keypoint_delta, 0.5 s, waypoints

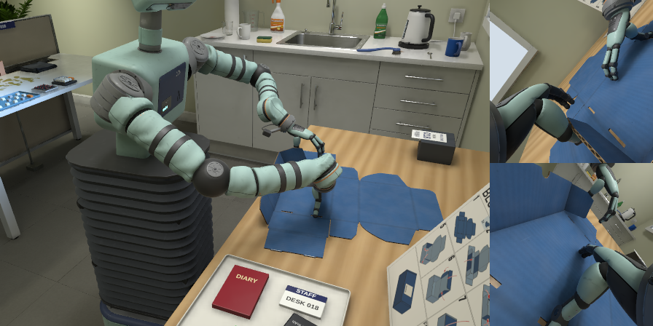R 212 660 955, 1 100 2, 26 -2 97, 81, tips 13 -31 88, 18 110 89, 4 110 91. L 213 595 1148, 30 95 -11, -86 32 39, 53, tips 12 -6 105, 18 -72 105, 3 -72 105. Base. Camera 658, 0 48 88, 100 1 0

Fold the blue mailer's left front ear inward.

R501507501496497497497501496t501501501i500500500m497495504 L516505449425488517430535534t500499500i500500499m500499500 B500500500
